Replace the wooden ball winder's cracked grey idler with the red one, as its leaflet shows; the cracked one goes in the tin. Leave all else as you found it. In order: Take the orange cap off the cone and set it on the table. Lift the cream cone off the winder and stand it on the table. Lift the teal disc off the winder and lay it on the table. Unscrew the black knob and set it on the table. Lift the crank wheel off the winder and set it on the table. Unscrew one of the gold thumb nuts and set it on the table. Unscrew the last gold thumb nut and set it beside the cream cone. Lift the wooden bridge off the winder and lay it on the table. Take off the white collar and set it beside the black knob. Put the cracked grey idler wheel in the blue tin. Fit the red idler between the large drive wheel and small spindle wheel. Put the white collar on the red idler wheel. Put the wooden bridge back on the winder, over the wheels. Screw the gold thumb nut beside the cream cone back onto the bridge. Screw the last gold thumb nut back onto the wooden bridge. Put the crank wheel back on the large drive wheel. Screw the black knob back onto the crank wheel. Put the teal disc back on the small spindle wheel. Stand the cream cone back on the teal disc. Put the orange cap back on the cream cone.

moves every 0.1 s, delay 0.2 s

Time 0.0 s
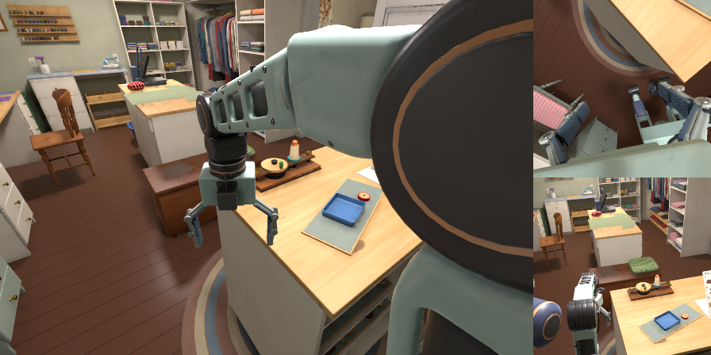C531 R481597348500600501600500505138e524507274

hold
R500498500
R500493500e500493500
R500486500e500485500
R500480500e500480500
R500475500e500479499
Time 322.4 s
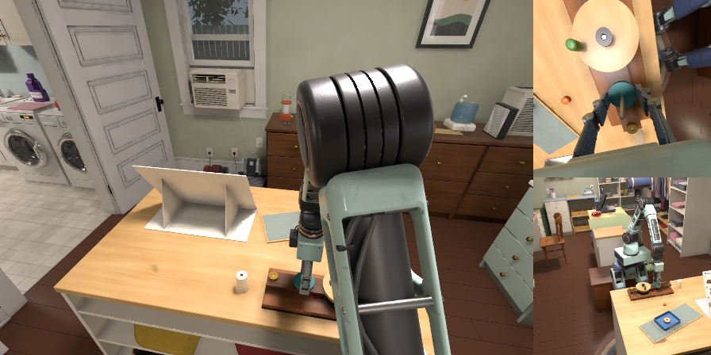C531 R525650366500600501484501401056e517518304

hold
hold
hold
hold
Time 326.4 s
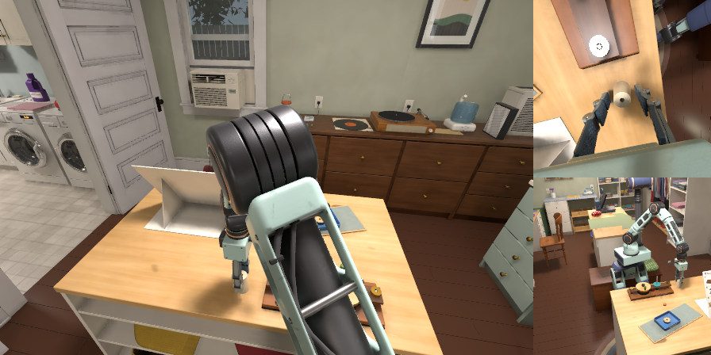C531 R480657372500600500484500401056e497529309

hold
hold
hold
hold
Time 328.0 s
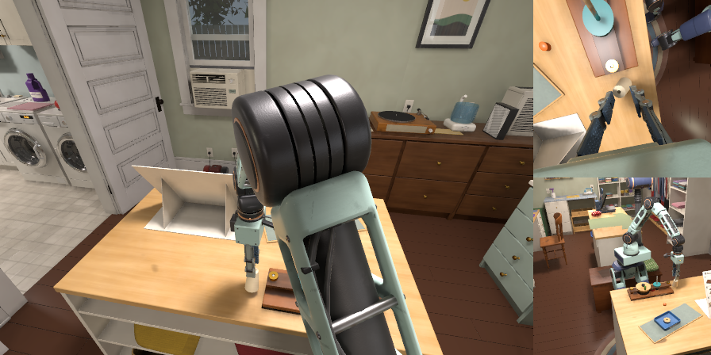C531 R490639371499600501484501401034e506519300

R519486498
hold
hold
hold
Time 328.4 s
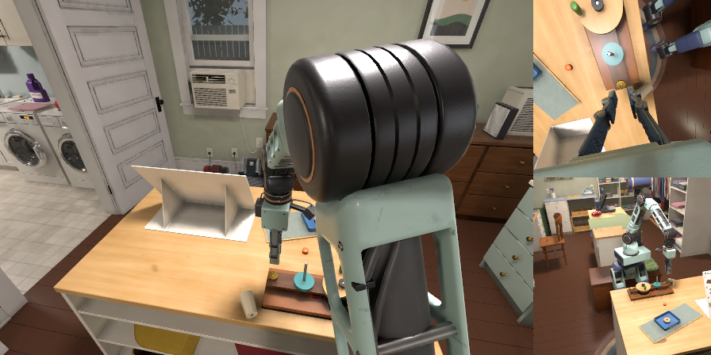C531 R504627369499600501484500401025e514514293

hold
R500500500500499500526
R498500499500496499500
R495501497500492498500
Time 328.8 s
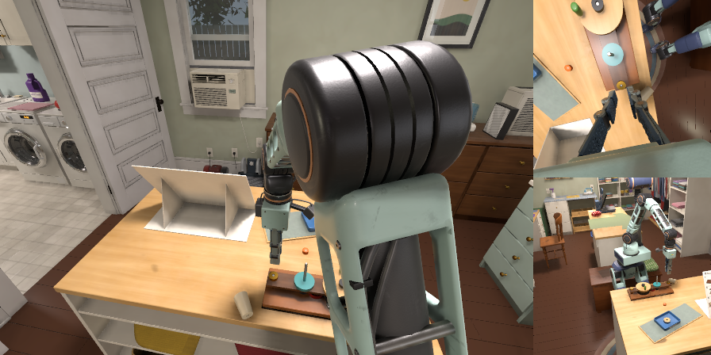C531 R505627369500600500484500401025e514514293

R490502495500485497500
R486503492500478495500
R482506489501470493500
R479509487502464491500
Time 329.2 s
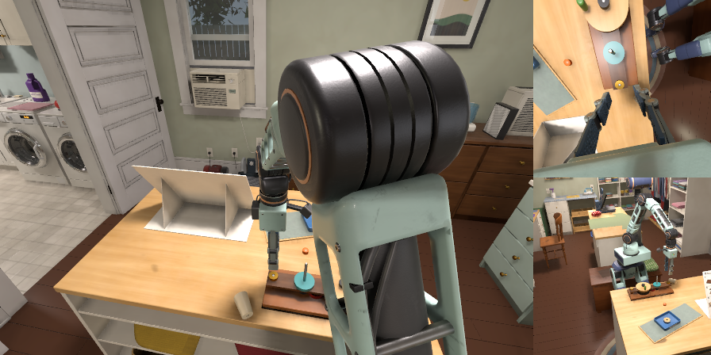C531 R502628368503600500498500400050e513514293

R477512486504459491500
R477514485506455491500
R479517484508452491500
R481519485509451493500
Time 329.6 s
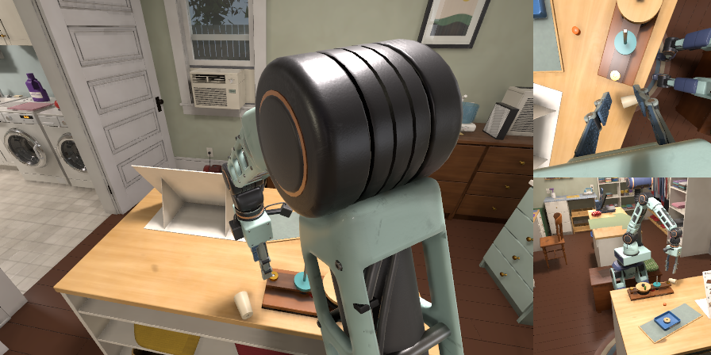C531 R492632361514598510556501417050e510513287

R485520487510453495500
R489520490510456497500
R493518492508463499500
R496513495506472500500
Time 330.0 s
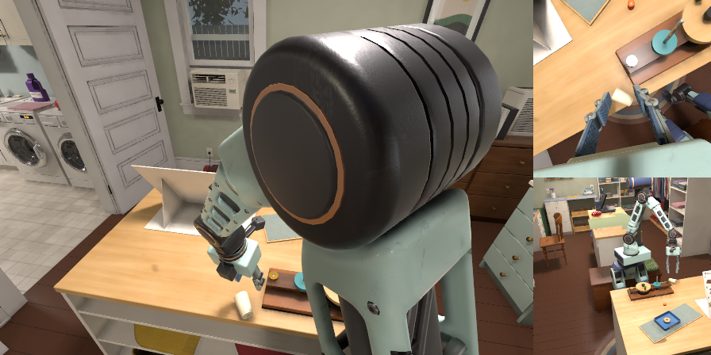C531 R485640356511594532594500467051e510511282

R498512496506477501500
R499512497505481501500
R499509497503484501500
R500506499503486501500
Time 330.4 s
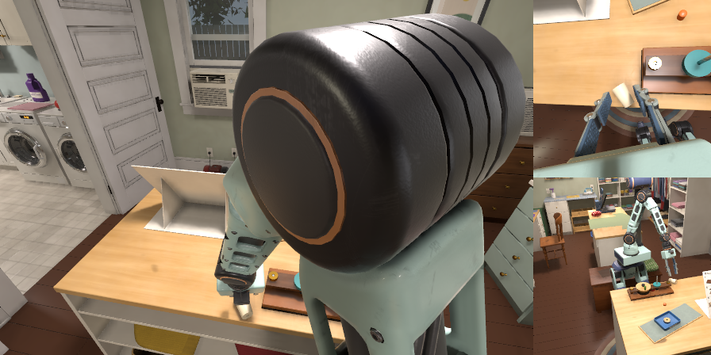C531 R483647354493590544599500515050e508511279

R502505501503488501500
R501505502503490501500
R501504501503492501500
R501502500
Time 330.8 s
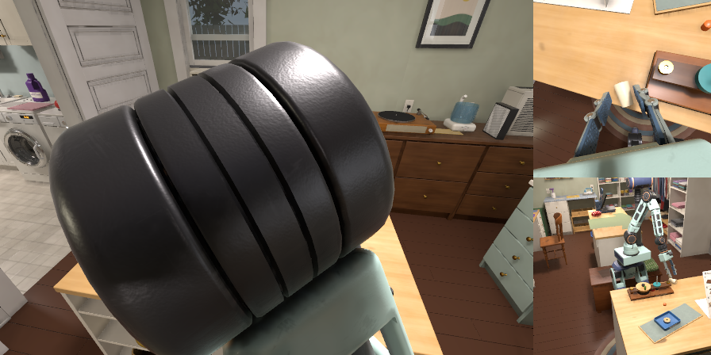C531 R483651353481587545592501539051e493516275

hold
hold
hold
hold
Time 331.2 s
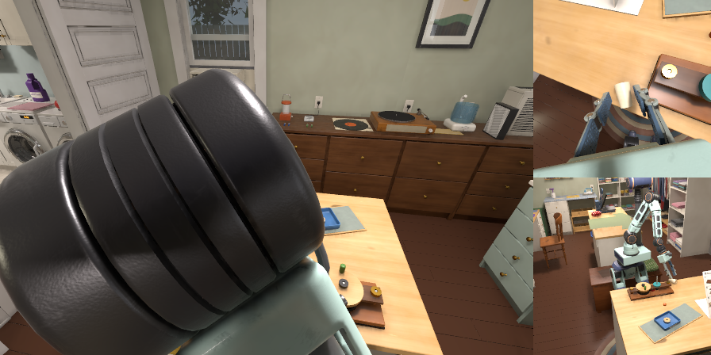C531 R483652353478586545590500543050e490517275

R499507502500501500500
R499514503
R499518503500501499500
R500518502
R500515501e477519506
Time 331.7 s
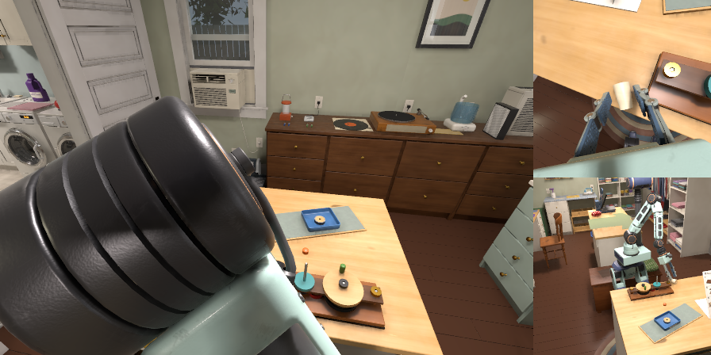C531 R483656354479586545591500542050e486520277

R500512500
R500507500
R500504500500500500474
hold
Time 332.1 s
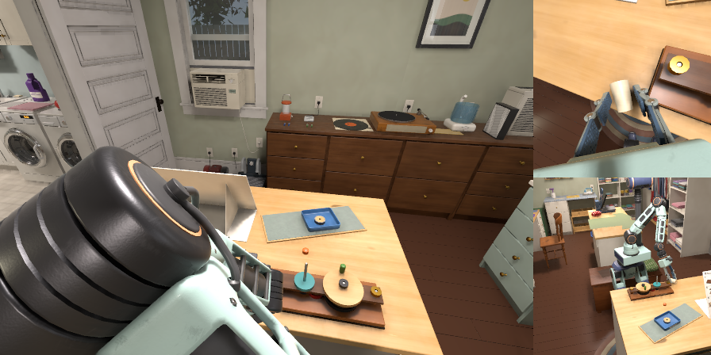C531 R483662354479587546591500542050e476528279

hold
R501500500
hold
hold
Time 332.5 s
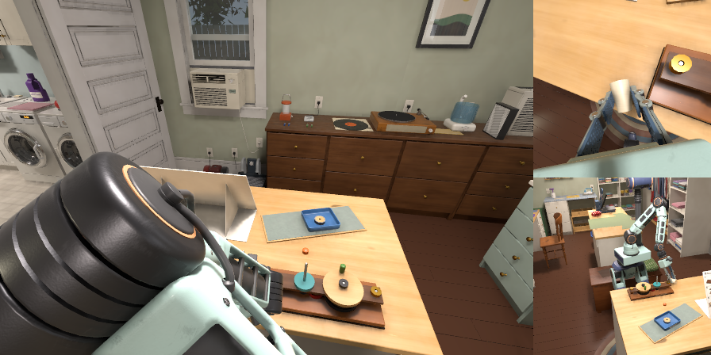C531 R483663354479587546591500542036e474529280

R500499500
R500494500
R500489500
R499483500498498500500
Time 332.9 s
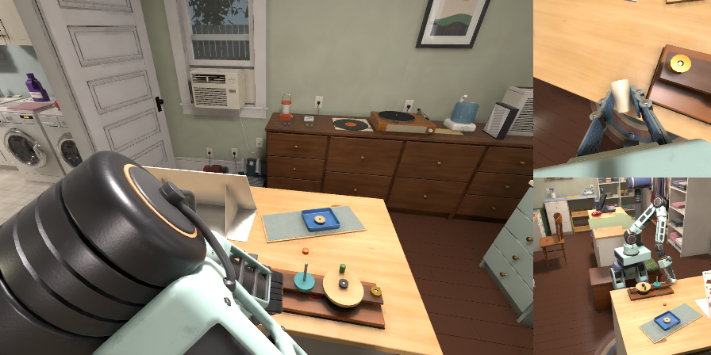C531 R483662354479587546591500542036e475529280

R499481501495497499500
R499487503493495498500
R498492507494493497500
R498494508494493496500
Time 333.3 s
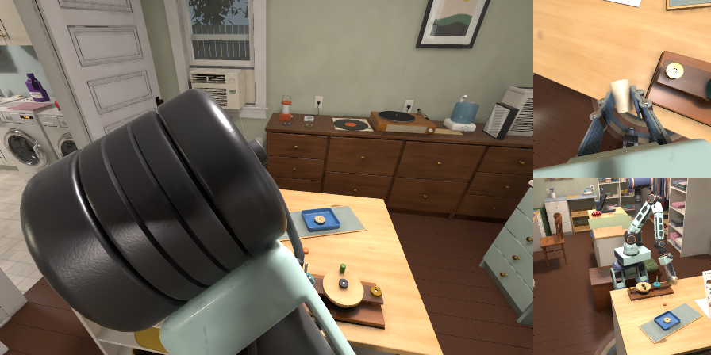C531 R482655355479589541589501545036e487520280

R497493509492492496500
R499493511491491494500e481510503
R500494511489490492500e469516502
R497493513487486489500
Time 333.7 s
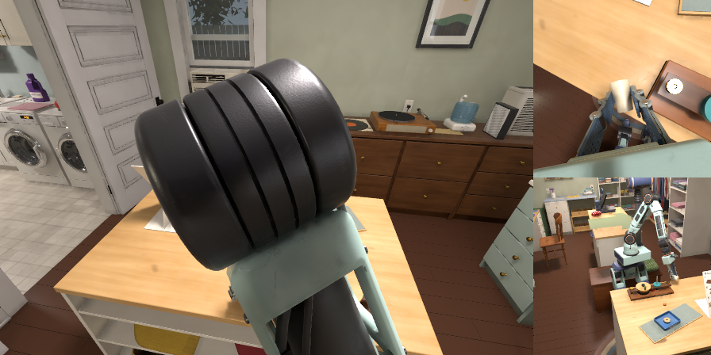C531 R481652359480594529583501555036e496517285

R497491518484481486500
R496491520482478482500
R495493521482476478500
R493497520484475475500e458558525
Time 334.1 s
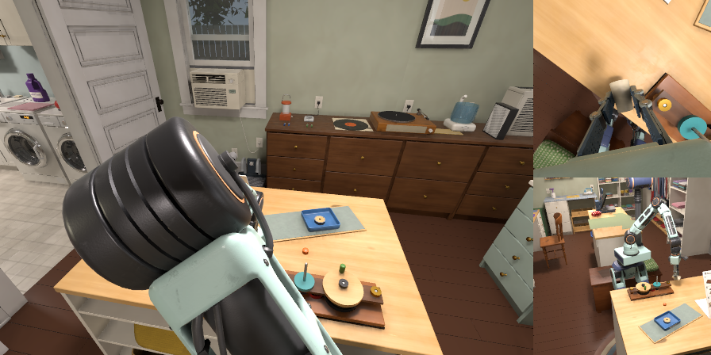C531 R480648366495600505568500573036e482526289

R493501518486475474500e454570517
R492505515488474473500e454580508
R492510512491474472500e459583498
R492514508494475472500e466581489
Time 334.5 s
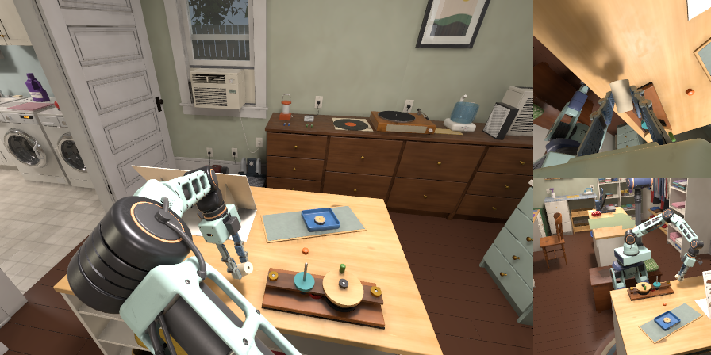C531 R478646374535593487536499593036e464551299

R493516505496477473500e475575481
R496516503498479476500e481570477
R497516502500481479500e487562473
R498514500502484482500e492552471
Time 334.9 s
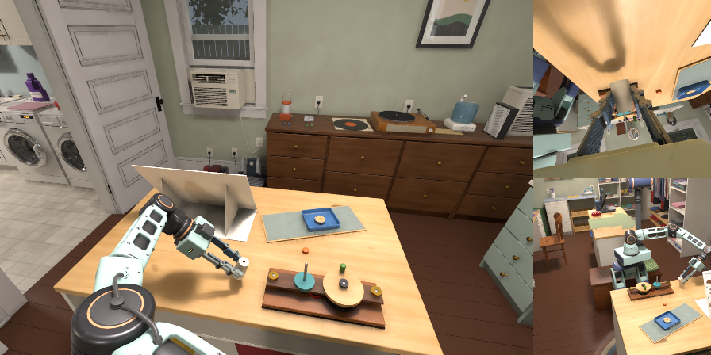C531 R475652377573568500501499600036e449585296

R499511499502487485500e496541474
R499508499502490490500e498528480
R500506500501494494500e500517487
R500504500501497496500e500508494
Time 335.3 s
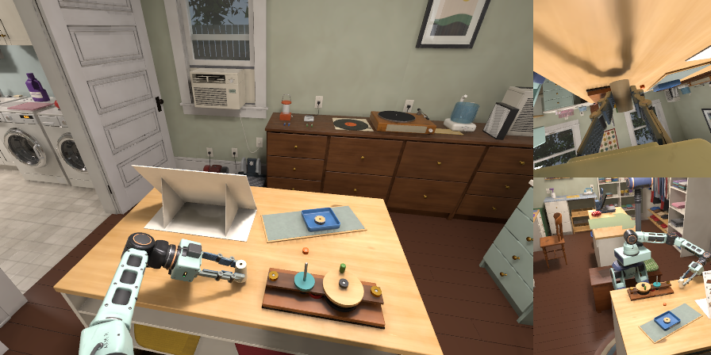C531 R474658377586547519478500598036e445609284

hold
hold
hold
hold
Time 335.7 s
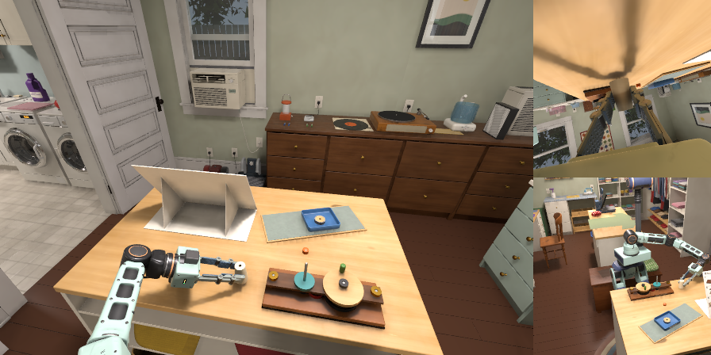C531 R474659377587543524474499597035e445613281

R501502500
R501505500
R500505500
R499503500
R500502500
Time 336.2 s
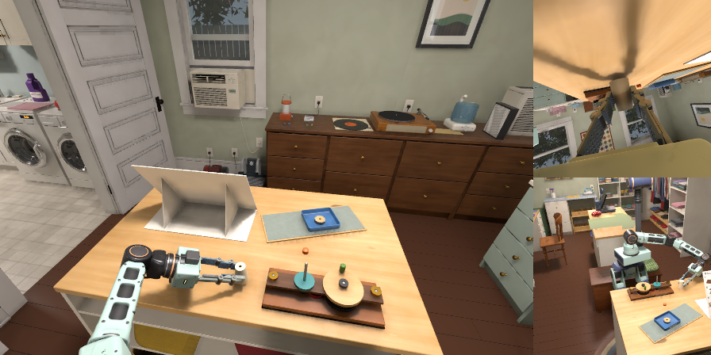C531 R474660377587543523474499597035e445614281

R500501500500500500527
hold
hold
hold
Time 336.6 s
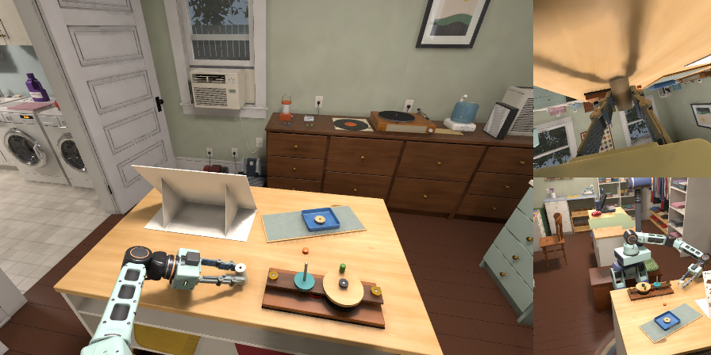C531 R474661377587543523475499597038e446614281

hold
hold
R500500500499500501500
R500499500499500503500
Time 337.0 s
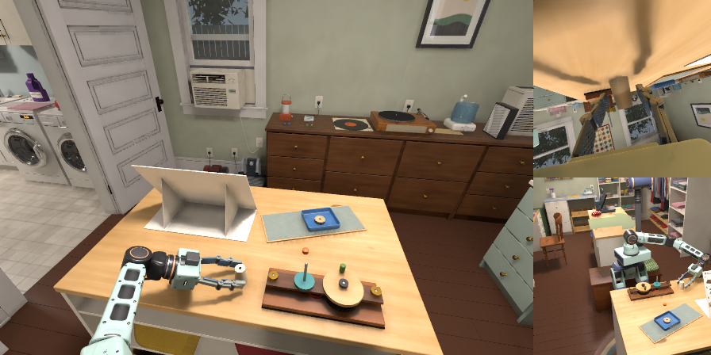C531 R474661377587543523474499597062e446614281

R501499500499500507500
R501497500497500513500
R502496500495500518500
R502495500494500523500
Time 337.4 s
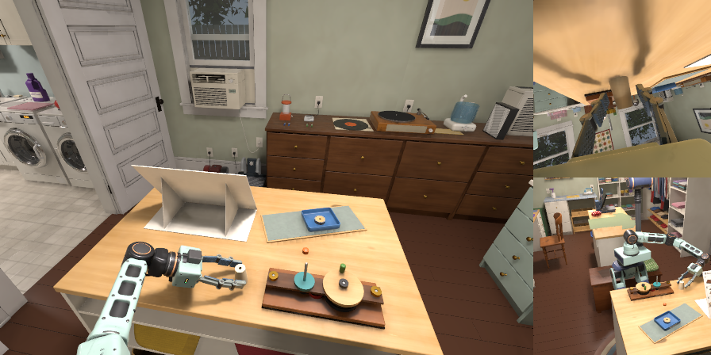C531 R474661377584550522474499597062e445612280

R502495500493500527500
R503494501493500530500
R504495501492500531500
R504495501492500531500
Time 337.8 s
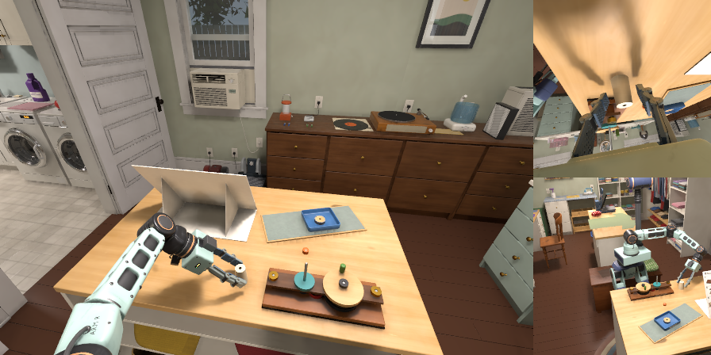C531 R475658377560579516475500597062e443593280

R504496501493500528500
R503497501494500524500
R502498501495500521500
R502499500496500515500
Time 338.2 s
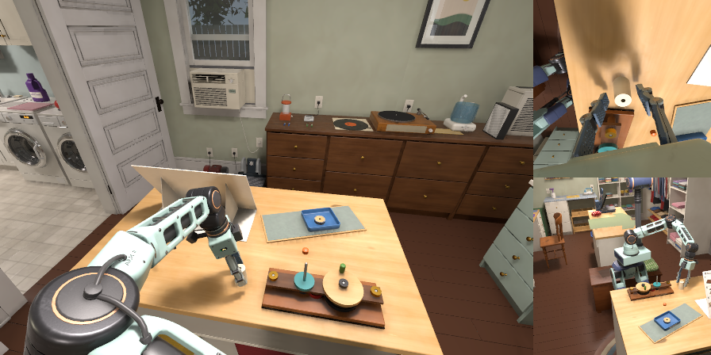C531 R477656378520598505474500597062e451567289

R501499500498500509500
R500499500499500504500
hold
hold
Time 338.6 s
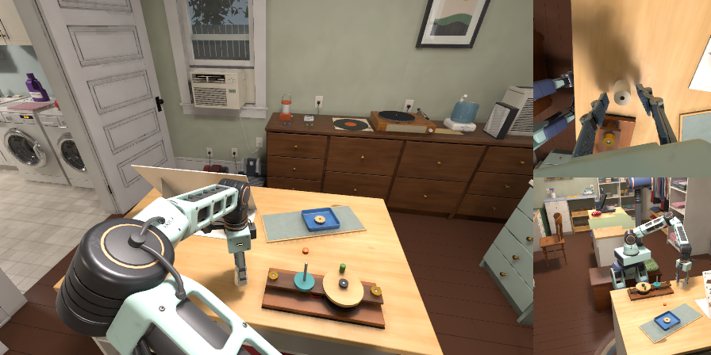C531 R478656378500600501474499597062e459557297

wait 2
R500503500
R500505500
R500505500
R500503501
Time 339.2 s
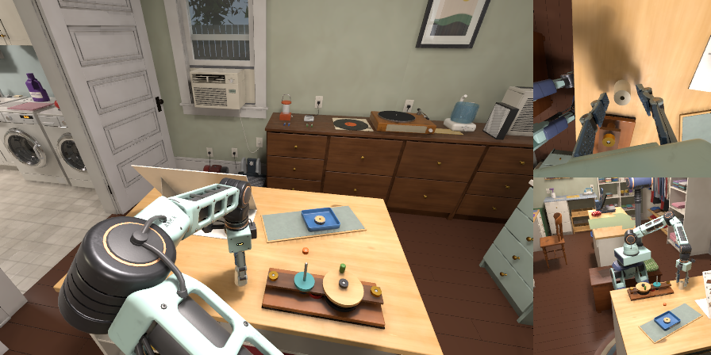C531 R478656378500600500474500597062e459557297

hold
R500500500
R500500499500500500462
hold
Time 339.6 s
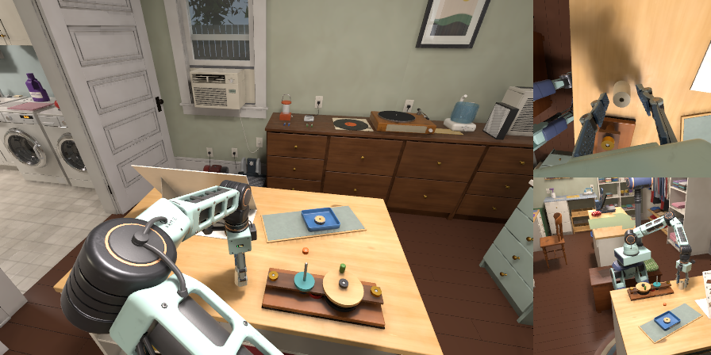C531 R478658378500600500474500597062e459558298

hold
hold
hold
hold
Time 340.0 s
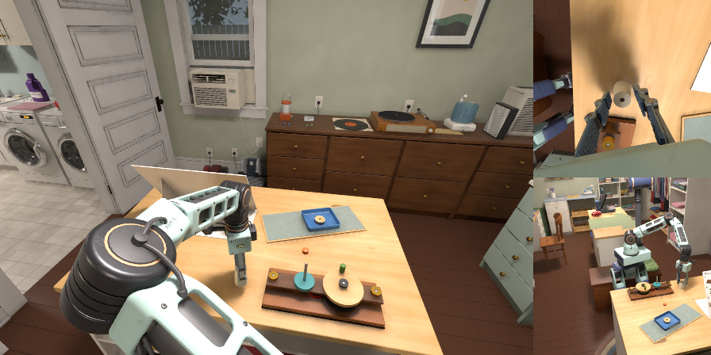C531 R478658378500600500474500597044e459558298

hold
hold
hold
hold
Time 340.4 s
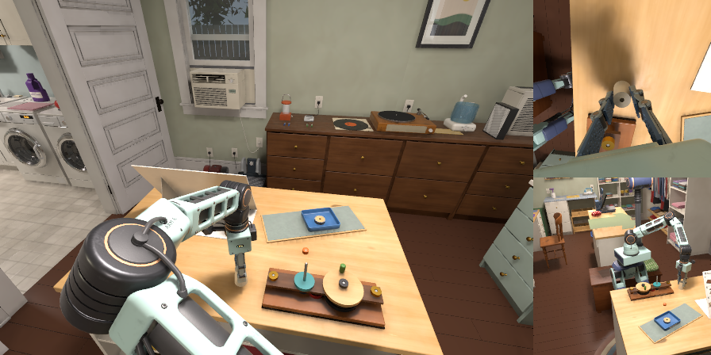C531 R478658378500600500474500597034e459558298

R500496500
R502490500500498500500
R508479498500487500500
R516470496500473500500
R524465493500461500500
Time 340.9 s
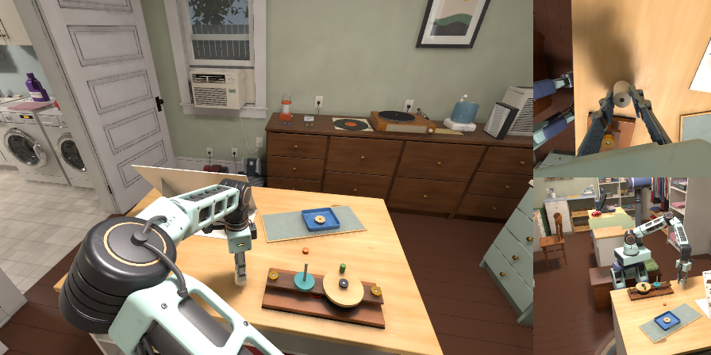C531 R478656378500600500473500596034e460556297

R529468492499453500500
R530471492499450500500
R530472492499449500500e528468496
R530474491500449500500e529470495
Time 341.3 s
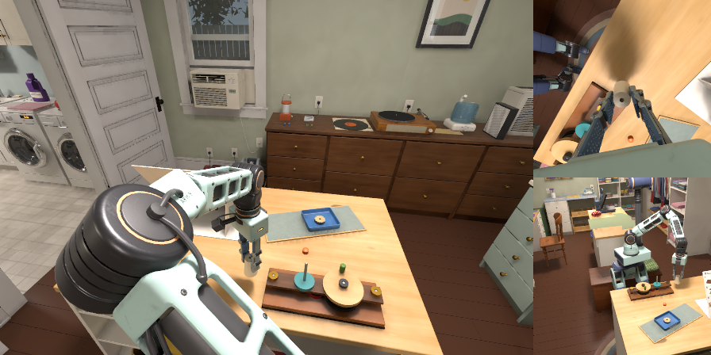C531 R488642376500600501426499568034e468542295

R530475492500449500500
R531477492500449500500
R530478492499449500500
R530479492499448500500e534478493
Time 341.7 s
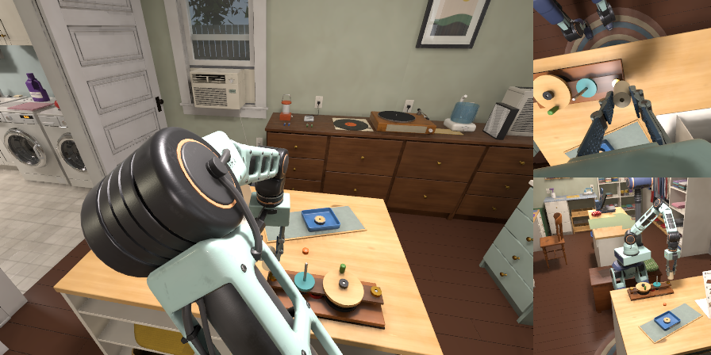C531 R502630372500600501400500495034e482528292

R530481492500450500500e519488493
R529484492500451501500e505496495
R527488493500453501500e501498498
R521497495500464500500e504498501
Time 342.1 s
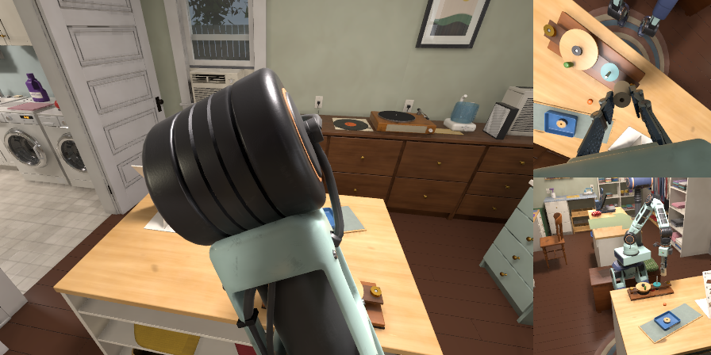C531 R515621369500600501432501427034e495519289

R514504497500476499500e502500503
R507507498500488499500e495504504
R502508499e492506505
R500506500
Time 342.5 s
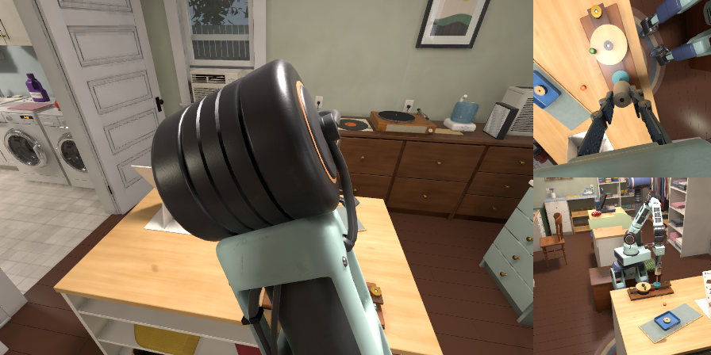C531 R525619366500600501481501402034e496518289

R500504500
hold
hold
hold
